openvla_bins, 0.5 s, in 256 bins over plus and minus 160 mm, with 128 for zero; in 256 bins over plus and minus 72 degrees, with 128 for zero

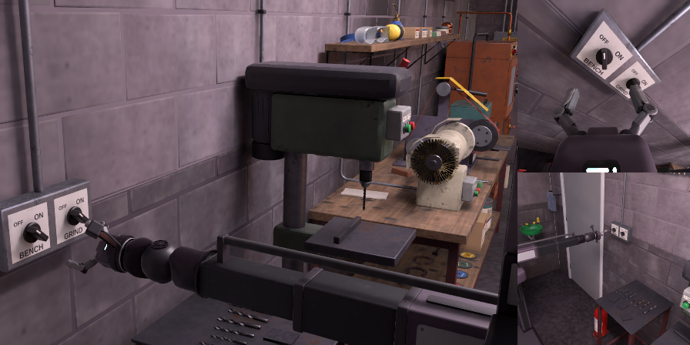R -348 137 1168, -90 -11 43, 31 -85 42, 70. Camera 1641, 1 -97 -25

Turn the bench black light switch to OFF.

157 132 115 128 128 128 255
